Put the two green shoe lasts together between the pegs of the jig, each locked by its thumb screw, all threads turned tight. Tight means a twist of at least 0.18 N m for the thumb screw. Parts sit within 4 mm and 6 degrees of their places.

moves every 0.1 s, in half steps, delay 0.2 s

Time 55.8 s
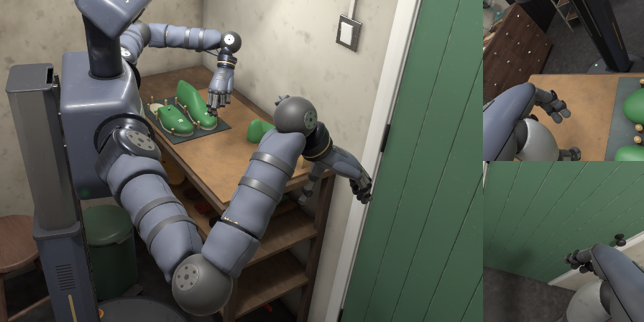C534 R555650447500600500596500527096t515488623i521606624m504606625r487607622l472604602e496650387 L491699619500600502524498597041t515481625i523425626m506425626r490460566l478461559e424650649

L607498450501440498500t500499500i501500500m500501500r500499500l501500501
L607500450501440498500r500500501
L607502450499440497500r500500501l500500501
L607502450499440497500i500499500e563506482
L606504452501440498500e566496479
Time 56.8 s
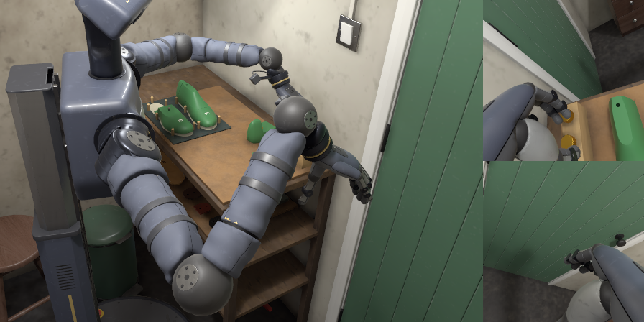C534 R555650447500600500596500527096t515488623i521606624m504606625r487607622l472604602e496650387 L550699592498600500422499562038t515479625i524427625m506427625r490460566l479461560e461655639

L533504487501480498500
hold
L502502501501498498500
hold
hold
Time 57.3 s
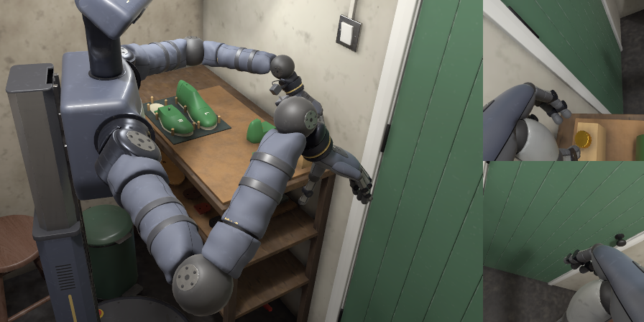C534 R555650447500600500596500527096t515488623i521606624m504606625r487607622l472604602e496650387 L563700586499600500409499541038t515479625i524427625m506427625r490460566l479461560e471655633

hold
L499518502
L497536501
L497546501
L499548502t500495500i500504500m500504500
L500536500t500494500i500505500m500505500
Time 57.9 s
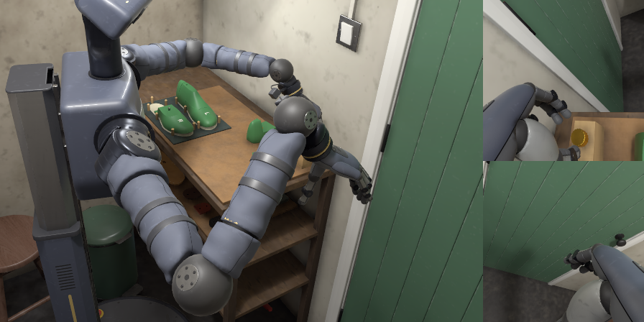C534 R555650447500600500596500527096t515488623i521606624m504606625r487607622l472604602e496650387 L563704586500600500409500541038t515479625i524427625m506427625r490460566l479461560e470657633

L501520498m500505500
L500508500t500495500i500505500m500505500
Lt500497499i500502499m500502499
Lt501487497i499506499m500506498r500500498l500499498
Lt500496500i500504500m500505500r499500500l501500500
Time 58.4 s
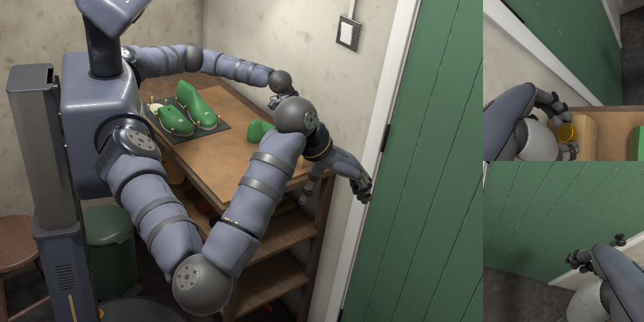C534 R555650447500600500596500527096t515488623i521606624m504606625r487607622l472604602e496650387 L563712586500600500409500541026t515473625i524432625m506432625r490460566l479461560e470661632

Lt500502501i500500501m500499501
Lt501491498i499503499m500504499r500500499l501500500
Lt502477492i498508497m499509496r501500497l500500498
L500500500t503469486i498513495m499514493
Lt503471488r500500497l501500497
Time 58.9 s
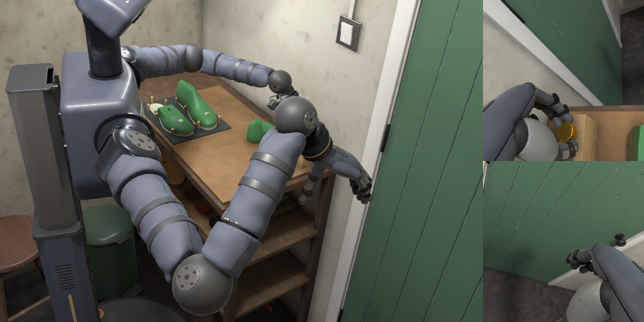C534 R555650447500600500596500527096t515488623i521606624m504606625r487607622l472604602e496650387 L563712586500600500409500541021t515471625i524435625m506435625r489460566l479461559e470661632

Lt503471487i498516495m500515493r500500497
Lt503471488m500515494l501499497
Lr500500497
Li498515495l500500498
Lr500499497l500500498
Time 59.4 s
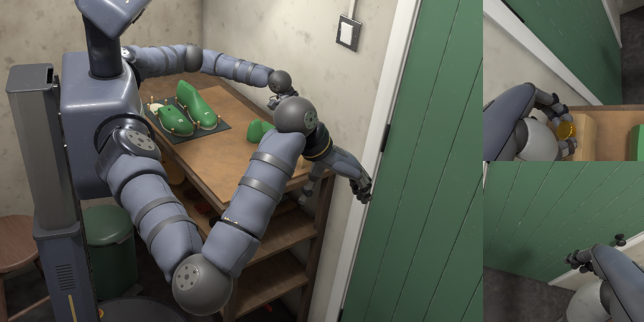C534 R555650447500600500596500527096t515488623i521606624m504606625r487607622l472604602e496650387 L563712586500600500409500541017t516468624i523435625m506436625r490460561l479461555e470661632

L501494498
L501484498
L500468500r499499498l500499499
L500448500e502472505
L489434508502496501500
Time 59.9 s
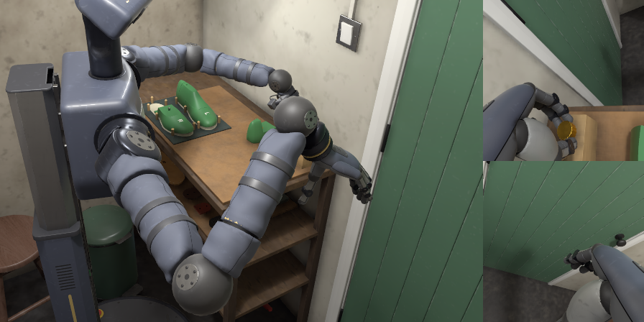C534 R555650447500600500596500527096t515488623i521606624m504606625r487607622l472604602e496650387 L563711586500600500409500541018t516468624i524436625m506436625r491459558l479460553e470660632

L473424523502488501500r500498499l500499499
L451432545500478500500
L429452563500468500500
L418468576500460500500
L415476576499458502500
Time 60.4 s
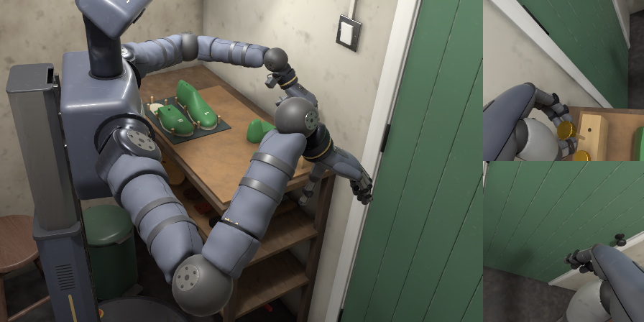C534 R555651447500600500596500527096t515488623i521606624m504606625r487607622l472604602e495650387 L557694591500600501405500532017t516468624i524436625m506436625r490457556l478459551e464652637

L414482576499458502500
L414486576499458502500e403478526
L415490578499460502500
L415490578502460501500
L413492577502458501500
